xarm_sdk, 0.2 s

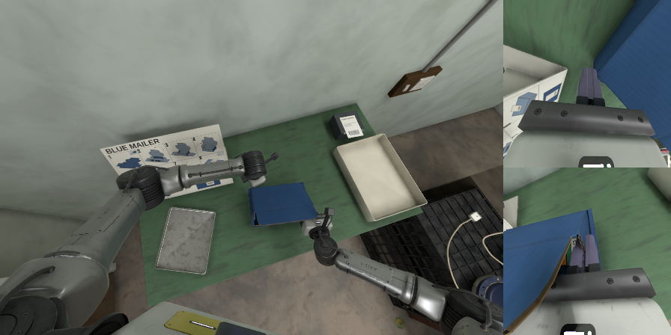R 395 -173 117, 84 30 -45, 32 -95 -4, 2. L 457 63 127, 7 3 -100, -77 -63 -7, 0. Base. Head 13 69. Camera 214 13 883, 35 8 -93, 23 -97 0
right.set_servo_cartesian([395.3, -172.5, 117.1, -175.5, -63.1, 14.3])
right.set_gripper_position(17)
left.set_servo_cartesian([457.2, 63.5, 127.2, -176.0, -1.4, -50.7])
left.set_gripper_position(0)
base.move(0.0, 0.0, 0.0)
head.move(13.2, 68.8)

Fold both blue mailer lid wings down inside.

right.set_servo_cartesian([395.4, -171.8, 116.4, -175.3, -62.9, 14.3])
right.set_gripper_position(2)
left.set_servo_cartesian([476.4, 15.5, 105.7, -178.8, -0.2, -63.1])
base.move(-0.1, -0.1, 0.0)
